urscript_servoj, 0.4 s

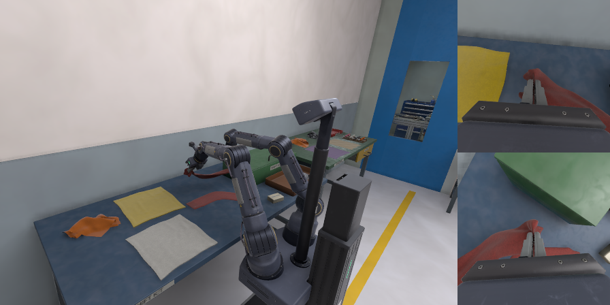R joints -51 46 -57 65 3 77 56, 569 -137 944, 19 -23 -96, -78 -63 0, 3. L joints -35 40 -24 69 -20 42 24, 675 89 944, 63 0 -78, 0 -100 0, 3. Torso joints 341. Base. Camera -379 867 1523, 65 -68 -33, -70 -71 6
servoj([-0.8908, 0.8066, -0.9866, 1.1373, 0.0541, 1.3380, 0.9779]) # right
rq_move(248) # right
servoj([-0.6053, 0.6942, -0.4170, 1.2050, -0.3406, 0.7351, 0.4232]) # left
rq_move(247) # left
set_torso([0.341])
set_base([0.000, 0.000, 0.0000])

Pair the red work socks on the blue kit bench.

servoj([-1.0734, 0.6852, -1.0777, 1.3813, -0.0060, 1.2676, 1.0056]) # right
rq_move(253) # right
servoj([-0.7393, 0.5909, -0.4798, 1.4014, -0.4070, 0.6938, 0.5316]) # left
rq_move(252) # left
set_base([0.000, 0.000, 0.0001])
